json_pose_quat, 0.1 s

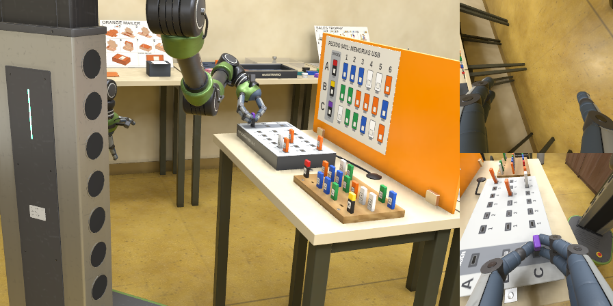R 573 -261 836, -66 -42 -62, -58 81 8, 3, tips 0 -10 144, 12 10 146, -12 10 146. L 510 221 700, 72 0 -69, -69 0 -72, 126, tips 0 75 145, 12 -74 147, -12 -74 147. Base. Camera -1029 -807 1263, 89 34 -31, 38 -93 5
{"right": {"position": [0.573, -0.261, 0.836], "rotation": [0.422, 0.291, -0.853, 0.100], "gripper": 0.003, "thumb": [0.000, -0.010, 0.144], "index": [0.012, 0.010, 0.146], "middle": [-0.012, 0.010, 0.146]}, "left": {"position": [0.510, 0.221, 0.700], "rotation": [0.276, -0.651, 0.650, -0.278], "gripper": 0.126, "thumb": [0.000, 0.075, 0.145], "index": [0.012, -0.074, 0.147], "middle": [-0.012, -0.074, 0.147]}, "base": [0.000, 0.000, 0.000]}

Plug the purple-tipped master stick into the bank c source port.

{"right": {"position": [0.573, -0.261, 0.837], "gripper": 0.004, "thumb": [0.000, -0.012, 0.144], "index": [0.012, 0.011, 0.146], "middle": [-0.012, 0.011, 0.146]}}
